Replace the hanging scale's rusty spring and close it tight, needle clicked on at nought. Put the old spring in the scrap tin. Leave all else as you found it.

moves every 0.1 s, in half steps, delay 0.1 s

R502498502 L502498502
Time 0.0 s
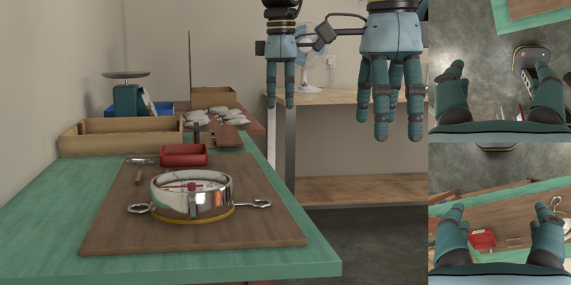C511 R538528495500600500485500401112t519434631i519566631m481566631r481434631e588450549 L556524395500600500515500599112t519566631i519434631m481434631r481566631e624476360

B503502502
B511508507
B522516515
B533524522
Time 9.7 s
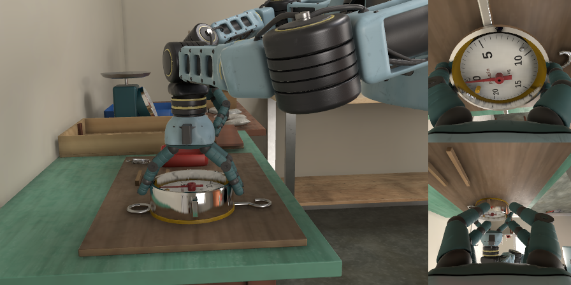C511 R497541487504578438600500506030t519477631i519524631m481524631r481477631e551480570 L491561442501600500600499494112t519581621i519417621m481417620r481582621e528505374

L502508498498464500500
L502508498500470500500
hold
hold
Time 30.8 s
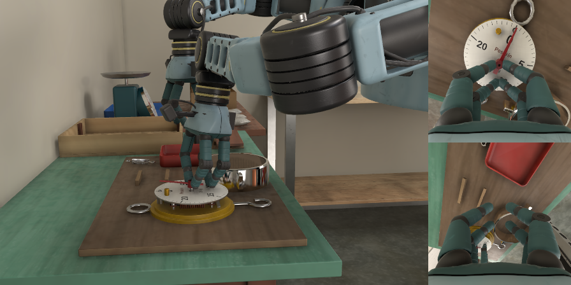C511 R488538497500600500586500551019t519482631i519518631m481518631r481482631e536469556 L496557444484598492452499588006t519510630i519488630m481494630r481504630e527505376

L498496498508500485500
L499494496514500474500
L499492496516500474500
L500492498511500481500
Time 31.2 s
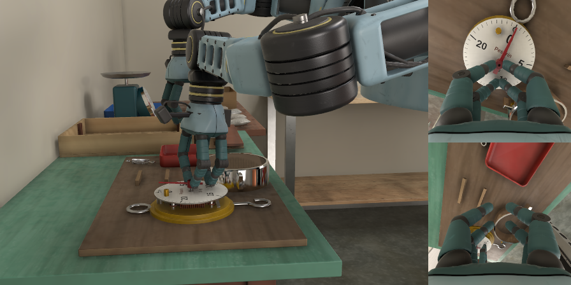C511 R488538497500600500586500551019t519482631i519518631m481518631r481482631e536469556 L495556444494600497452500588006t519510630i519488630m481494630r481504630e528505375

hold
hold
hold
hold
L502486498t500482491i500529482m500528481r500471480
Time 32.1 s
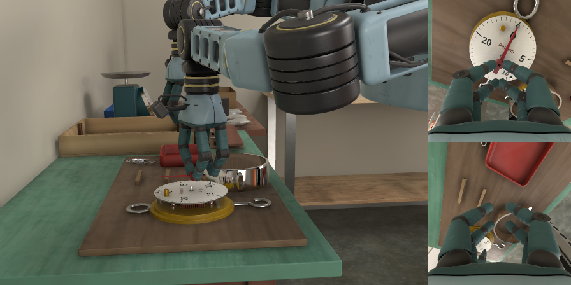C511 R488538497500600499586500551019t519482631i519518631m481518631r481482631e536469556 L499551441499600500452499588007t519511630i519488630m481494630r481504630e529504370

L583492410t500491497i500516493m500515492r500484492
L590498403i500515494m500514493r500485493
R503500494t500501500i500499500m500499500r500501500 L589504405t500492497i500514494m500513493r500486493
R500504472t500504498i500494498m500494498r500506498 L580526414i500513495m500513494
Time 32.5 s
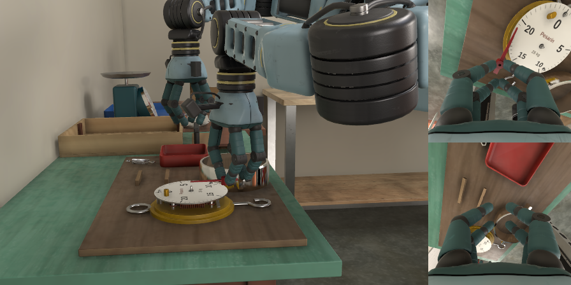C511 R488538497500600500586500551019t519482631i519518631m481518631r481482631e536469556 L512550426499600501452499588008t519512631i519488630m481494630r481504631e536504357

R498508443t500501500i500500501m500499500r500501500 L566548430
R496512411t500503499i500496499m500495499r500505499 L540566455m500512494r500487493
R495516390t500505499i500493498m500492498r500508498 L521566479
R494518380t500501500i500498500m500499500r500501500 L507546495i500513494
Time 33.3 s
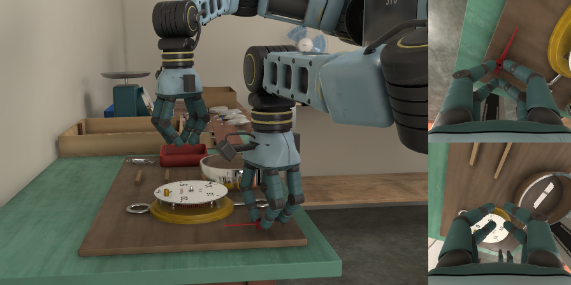C511 R486543464501600500586499551014t519484631i519515631m481515631r481485631e521470532 L522563415500600500452500588008t519512631i519488630m481493631r481504631e549508343

R494518378 L502498500
R494518380
R495520386
R498530413
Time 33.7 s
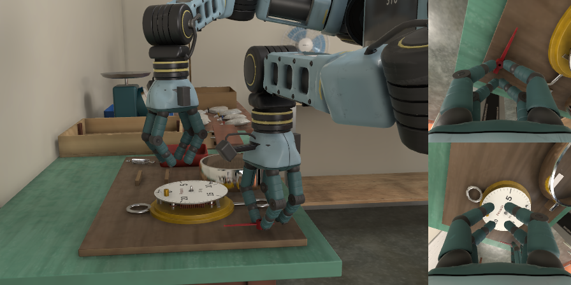C511 R484547440501600500586499551015t519484631i519515631m481516631r481484631e517474507 L522563415500600500452500588008t519512631i519488630m481493631r481504631e549508343

R500536443
R499528474
R499514492
hold
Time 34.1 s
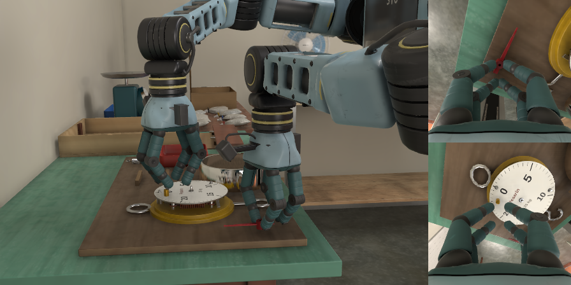C511 R484552432501600500586500551015t519484631i519515631m481516631r481484631e517478499 L522563415500600500452500588008t519512631i519488630m481493631r481504631e549508343

hold
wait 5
L501498504
R501500504
hold
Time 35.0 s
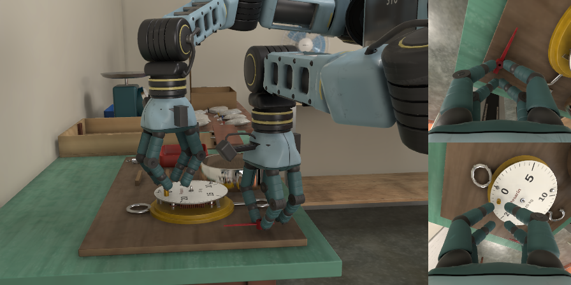C511 R483552432500600500586500551015t519484631i519515631m481516631r481484631e517478499 L522563415500600500452500588008t519512631i519488630m481493631r481504631e549508343

hold
hold
L502500502
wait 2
R502508500500502500500
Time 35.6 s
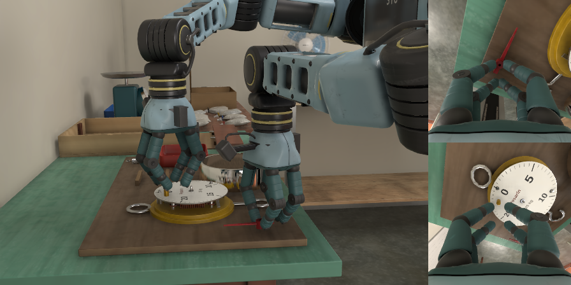C511 R483552432500600500586500551015t519484631i519515631m481516631r481484631e517479499 L522563415500600500452500588008t519512631i519488630m481493631r481504631e549508343

R502520498
R502526498
R502524500
R502516502
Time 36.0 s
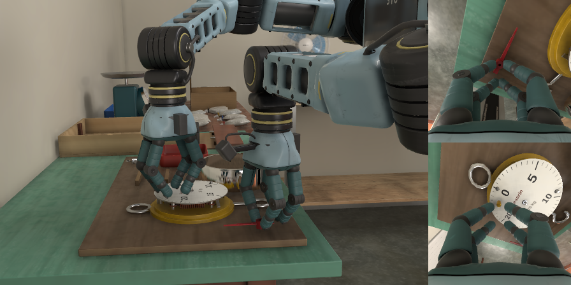C511 R483556432500600500587500550015t519484631i519515631m481516631r481484631e517481498 L522563415500600500452500588008t519512631i519488630m481493631r481504631e549508343

hold
hold
Rt500505500i500495500m500496500r500504500
hold
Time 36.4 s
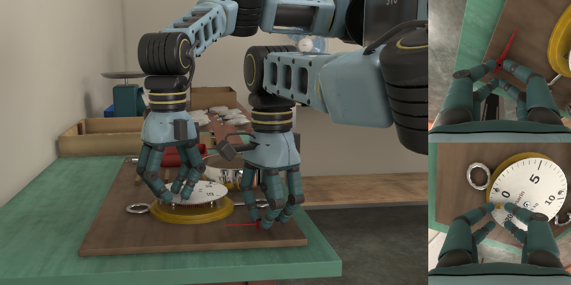C511 R483557432500600500587500550014t519485631i519515631m481516631r481485631e517481498 L522563415500600500452500588008t519512631i519488630m481493631r481504631e549508343

Rt500505500i500495500m500496500r500504500
Rt500505500i500495500m500495500r500504500
Rt500503500i500495500r500504500
Rt500500499i500500499m500496500r500504500
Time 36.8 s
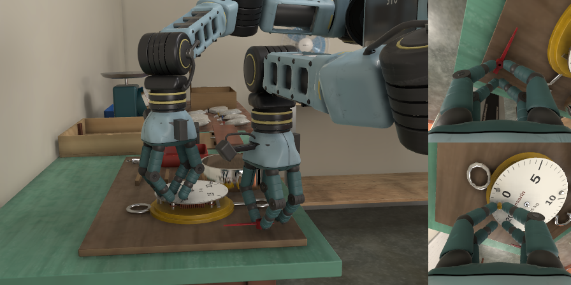C511 R483557432500600500587500550005t519489632i519511632m481510631r481490631e517481498 L522563415500600500452500588008t519512631i519488630m481493631r481504631e549508343

Rt500499499i500500499m500495500r500504500
Rr500504500
Rt500501500i500498500m500499500r500501500
Rt500505499i500492498m500496498r500505498
Rt500508497i500488495m500491495r500509495
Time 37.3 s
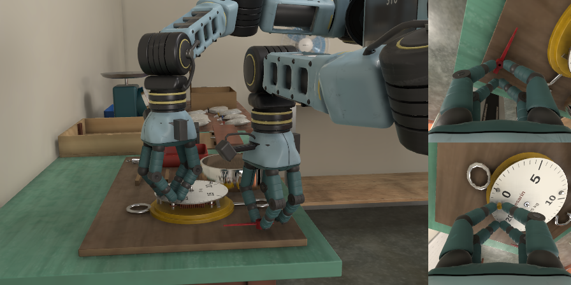C511 R483557432500600500587500550006t519489631i519511631m481507631r481493631e517481498 L522563415500600500452500588008t519512631i519488630m481493631r481504631e549508343

Rt500509496i500486494m500489494r500512494
hold
Rt500509497m500489495
hold
Rt500508497
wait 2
R502498502503500496500
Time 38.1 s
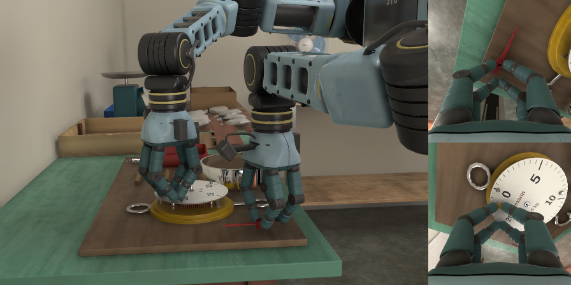C511 R483557432500600500587500550003t519490631i519510631m481506630r481494630e517481498 L522563415500600500452500588008t519512631i519488630m481493631r481504631e549508343

R502496502505500493500
R502494500505500491500
R502490500505500493500
R504486503
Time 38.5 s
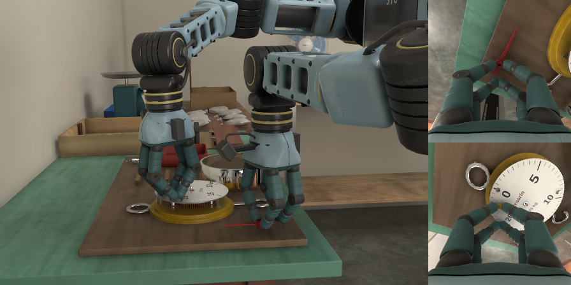C511 R483557432505600503587494550003t519490631i519510631m481506630r481494630e517482495 L522563415500600500452500588008t519512631i519488630m481493631r481504631e549508343

R504482503
R502478502
R502476502
R502482502
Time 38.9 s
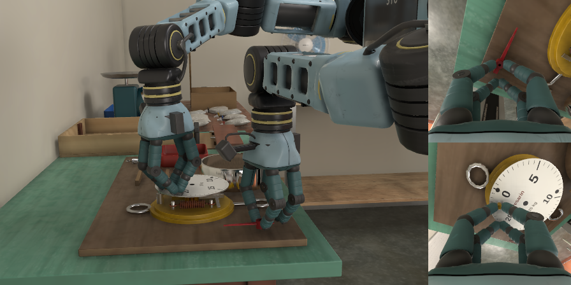C511 R483553432506600503587494550003t519491631i519510631m481506630r481494630e518481495 L522563415500600500452500588008t519512631i519488630m481493631r481504631e549508343

hold
hold
R502498502
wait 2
R511482520
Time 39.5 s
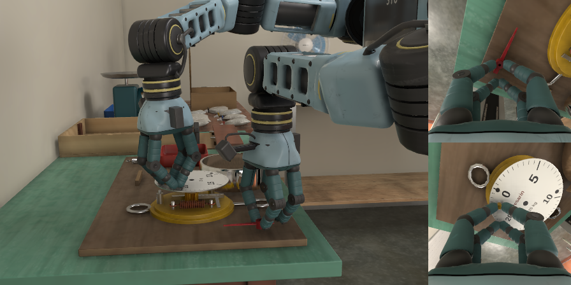C511 R483552432506600503587493550003t519491631i519510631m481506630r481494630e518480495 L522563415500600500452500588008t519512631i519488630m481493631r481504631e549508343

R523470541
R537472572500500498500
R550484593
R556494606i500486494e505464610
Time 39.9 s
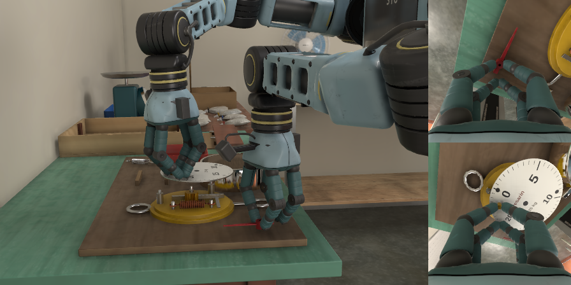C511 R488549440506600503587494550003t519491631i519510631m481506630r481494630e517475508 L522563415500600500452500588008t519512631i519488630m481493631r481504631e549508343

R560498611e513468611
R562498611503500496500
R560500609
R550510591
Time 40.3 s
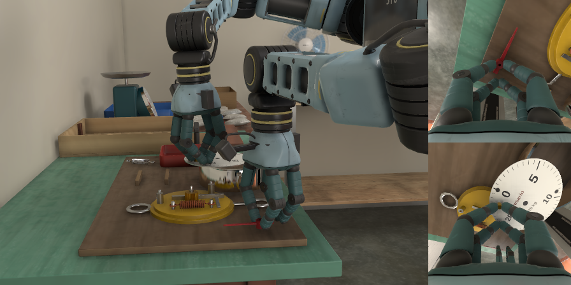C511 R498548459506600503587493550003t519491631i519510631m481506630r481494630e520470528 L522563415500600500452500588008t519512631i519488630m481493631r481504631e549508343

R539522570
R523528541
R511528520
R505518507497500504500
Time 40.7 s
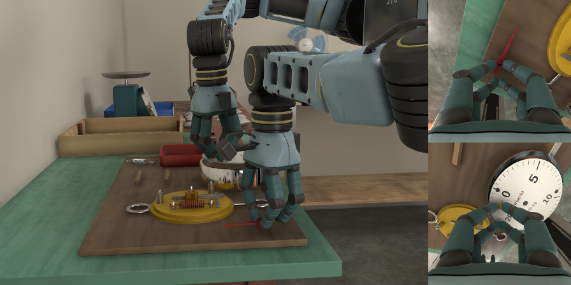C511 R504551470507600504587492550003t519491631i519510631m481506630r481494630e523470536 L522563415500600500452500588008t519512631i519488630m481493631r481504631e549508343

R504510503495500509500t500506498i500489495m500492496r500508496
R504502501495500509500t500502500i500496499m500497499r500503499
Rt500499500i500501500m500501500r500499500
R502500500t500497500i500504500m500503500r500497500
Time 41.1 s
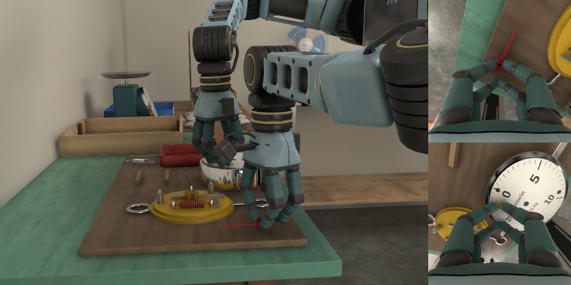C511 R504554471502600502587497550004t519490631i519510632m481506630r481494630e523471538 L522563415500600500452500588008t519512631i519488630m481493631r481504631e549508343

Rt500495500i500505500m500505500r500495500
Rt500491500i500509500m500510500r500491500
Rt500490500i500508499r500491500
Rt500491500
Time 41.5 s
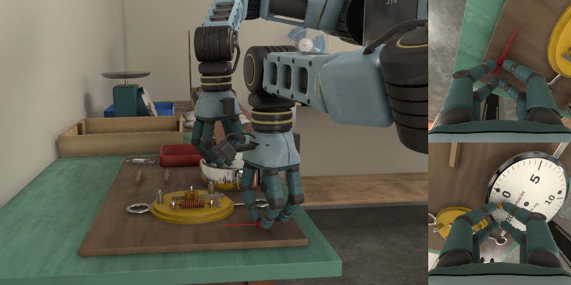C511 R504554471502600501587497550012t519486631i519514631m481511630r481489630e523471538 L522563415500600500452500588008t519512631i519488630m481493631r481504631e549508343

Rt500497500i500501499
Rt500502500i500499500m500502500
hold
Rt500503500
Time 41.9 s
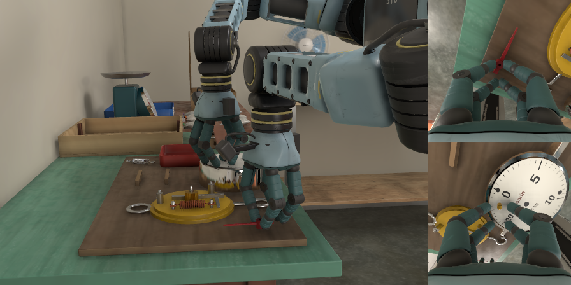C511 R504554471502600501587497550023t519480631i519519631m481517631r481483630e523471538 L522563415500600500452500588008t519512631i519488630m481493631r481504631e549508343

hold
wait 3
R502500500 Lt500493497i501512494
R502500498 Li501512494
Li501512494
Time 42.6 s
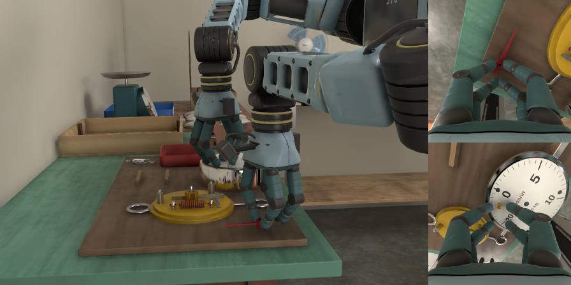C511 R504554471502600501587497550020t519482631i519518631m481518631r481483630e523471538 L522563415500600500452500588008t519512631i519488630m481493631r481504631e549508343

Li501512495r500488494
hold
hold
R498476488500490502500t500497500i500503500m500503500r500496500
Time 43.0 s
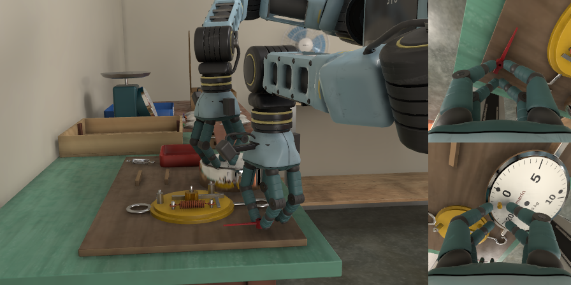C511 R504554471502600501587497550020t519482631i519518631m481518631r481483630e523471538 L522563415500600500452500588008t519512631i519488630m481493631r481504631e549508343

R492456471500476502500i500504500
R480458437500446502500i500503500
R470476405498418502500i500501500
R463492384498400502500
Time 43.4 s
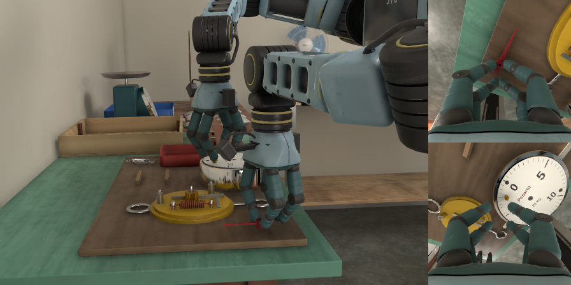C511 R502549466501600502579498562026t519479631i519521631m481520631r481479631e522469534 L522563415500600500452500588008t519512631i519488630m481493631r481504631e549508343

R462498378498394502500
R464504380498394502500 Li501512495
R468512391496400501500 Li501512495
R476530420496428501500 Li501512495
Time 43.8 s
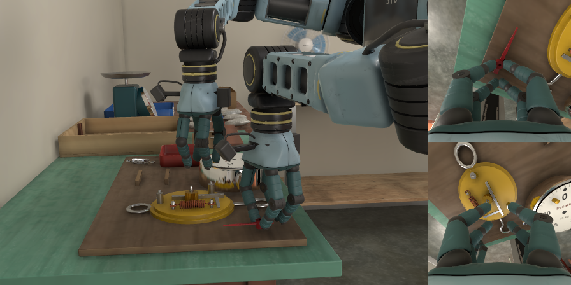C511 R494548442501600502519498598026t519479631i519521631m481521631r481479631e516476510 L522563415500600500452500588008t519512631i519488630m481493631r481504631e549508343

R486544452496462501500 Li501512495
R494538481498486502500 Li501512495
Li501512495
R500506502 Li501512495
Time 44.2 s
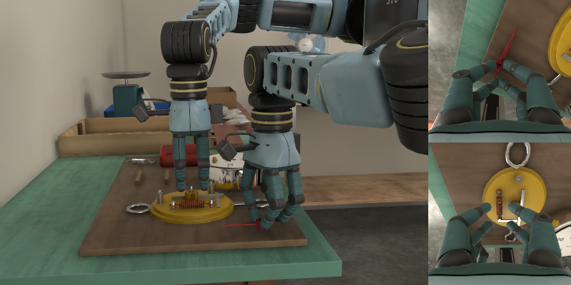C511 R492554433501600501494500600026t519479631i519521631m481521631r481479631e516481503 L522563415500600500452500588008t519512631i519488630m481493631r481504631e549508343

Li501512495
Li501512495
Li501512495
Li501512495
Li501512495
Li501512495
Li501512495
Li501512495
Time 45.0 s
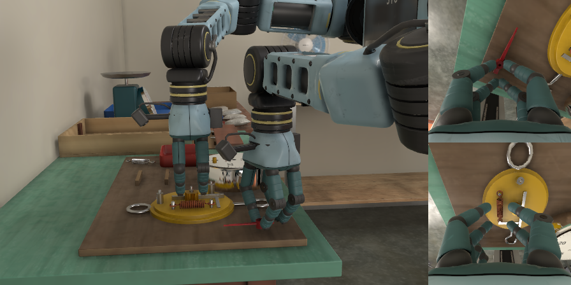C511 R492555433500600500494500600026t519479631i519521631m481521631r481479631e516481503 L522563415500600500452500588008t519512631i519488630m481493631r481504631e549508343

Li501512495
Li501512495
Li501512495
Li502512495
Li502512495
Li502512495
Li502512495
Li502512495
R502502502 Li502512495
R502516502e501502494 Li502512495
R504532503 Li502512495
R504540503 Li502512495
R502538502 Li502512495
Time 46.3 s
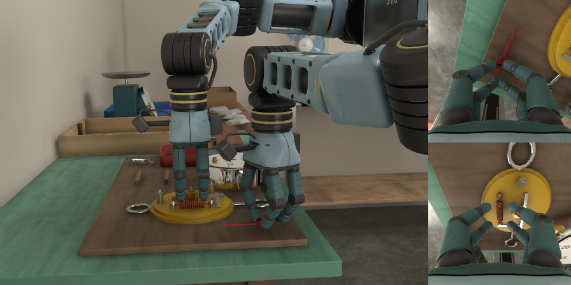C511 R492560433500600500494500600026t519479631i519521631m481521631r481479631e516482502 L522563415500600500452500588008t519512631i519488630m481493631r481504631e549508343

R502524502 Li502512495
Li502512495
Li502512495
R502500502t500504500i500496500m500496500r500504500 Li502512495
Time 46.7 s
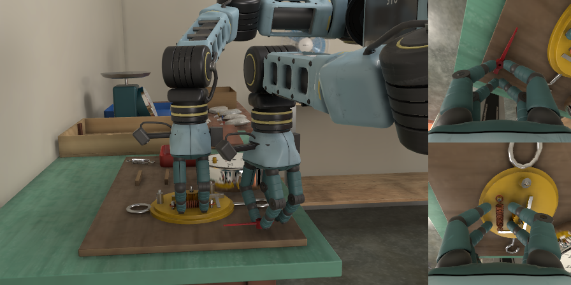C511 R492563433500600500494500600026t519479631i519521631m481521631r481479631e516484502 L522563415500600500452500588008t519512631i519488630m481493631r481504631e549508343

Li502512495
Ri500496500 Li502512495
Rt500504500i500496500m500496500r500504500 Li502512495
Rt500504500i500496500m500496500 Li502512495
Rt500504500i500496500m500496500r500504500 Li502512495
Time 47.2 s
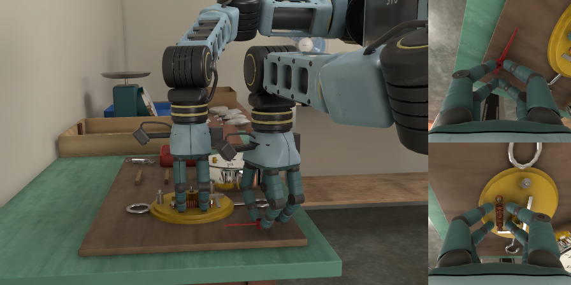C511 R492563433500600500494500600018t519483631i519518631m481517631r481483630e516484502 L522563415500600500452500588008t519512631i519488630m481493631r481504631e549508343

Rt500504500i500496500m500496500 Li502512495
Rt500504500i500496500m500496500r500504500 Li502512495
Rt500499500i500500501m500501500r500499500 Li502512495
Rt500502499i500495498m500495498r500504499 Li502512495
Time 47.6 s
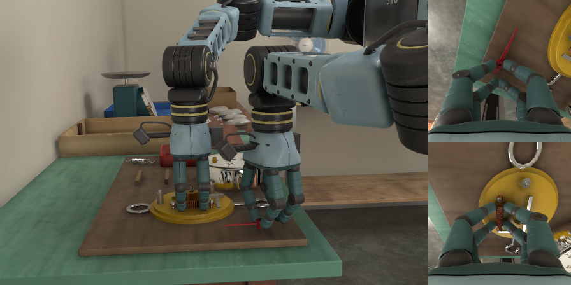C511 R492562433500600500494500600011t519487631i519515631m481513631r481486631e516484502 L522563415500600500452500588008t519512631i519488630m481493631r481504631e549508343

Rt500506497i500490496m500490496r500509496 Li502512495
Rt500509497i500487495m500487495r500513495 Li502512495
Rt500508497i500489495m500489495 Lt499492497i502512495
Li502512495
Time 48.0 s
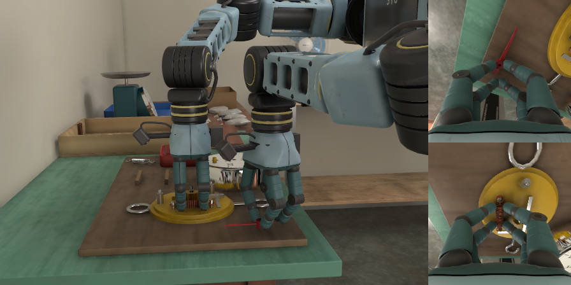C511 R492563433500600500494500600009t519488630i519513630m481512630r481487630e516484502 L522563415500600500452500588008t519512631i519488630m481493631r481504631e549508343

R502498502 Li502512495
R502490502r500511496 Li502512495
R502478502 Li502512495
R502466502 Li502512495
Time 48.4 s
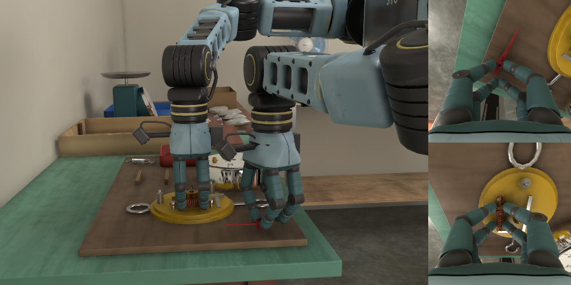C511 R492562433500600500494500600009t519488630i519513630m481512630r481487630e516484502 L522563415500600500452500588008t518512631i519488630m481493631r481504631e549508343

R502460502 Li502512495
R502470502 Li501512495
Li501512495
Li501512495
